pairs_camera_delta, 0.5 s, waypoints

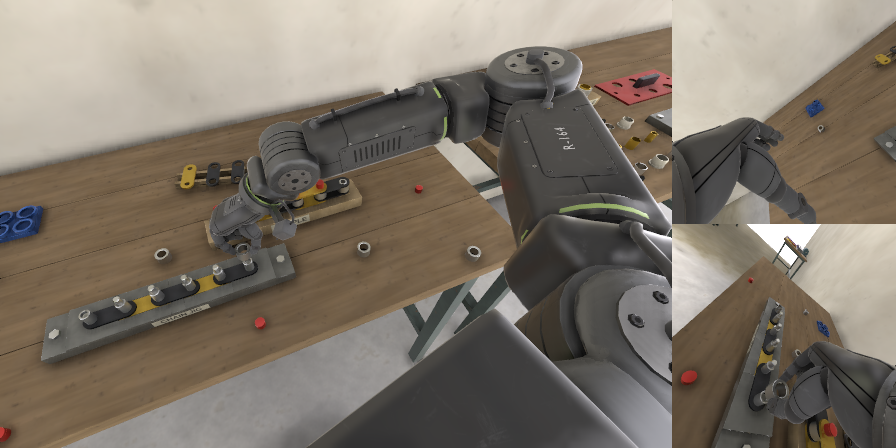R -155 42 531, 0 62 78, -100 4 -3, 12, tips 13 22 104, 13 54 105, 6 37 54, -8 35 48, -18 34 44. L -566 91 213, 0 63 78, 54 66 -52, 81, tips 13 10 103, 18 -89 104, 3 -90 105, -11 -90 102, -24 -88 86. Base. Head -33 51. Camera 526, 0 -62 -78

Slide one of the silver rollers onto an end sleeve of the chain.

R: position x=+0 y=+11 z=+12 rotation rx=+0.0 ry=+0.1 rz=+0.0 grip=-12 thumb thumb_x=+0 thumb_y=+7 thumb_z=-2 index index_x=+1 index_y=-7 index_z=-2 middle middle_x=+0 middle_y=+0 middle_z=+0 ring ring_x=+0 ring_y=+0 ring_z=+0 little little_x=+0 little_y=+0 little_z=+0 | L: position x=+0 y=+0 z=+0 | base forward=+0 left=+0 turn_left=+0.0
